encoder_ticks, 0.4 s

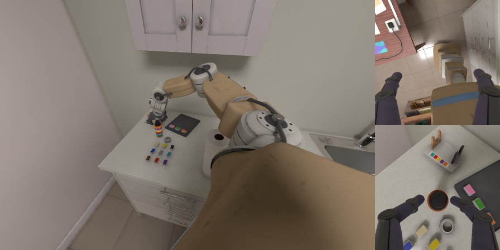R joints 97 53 -120 71 -48 -15 -127, 540 -553 117, 45 -30 -84, -56 -83 0, 47, tips 0 -32 146, 0 31 146. L joints 158 13 -115 95 -83 64 -110, 304 166 456, 0 0 -100, 0 -100 0, 126, tips 0 75 146, 0 -74 147. Torso joints 639. Base. Head -61 38. Camera 58 -77 611, 38 -68 -62, -87 -49 0
3149,2649,681,2861,1505,1874,603,47,0,-32,146,0,31,146,3848,2195,735,3127,1103,2782,797,126,0,75,146,0,-74,147,639,0,0,2048,1358,2484

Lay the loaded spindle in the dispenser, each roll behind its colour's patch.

3084,2654,661,2954,1598,1658,685,57,0,-37,146,0,37,146,3848,2195,735,3127,1103,2782,797,126,0,75,146,0,-74,147,639,0,0,2048,1360,2484
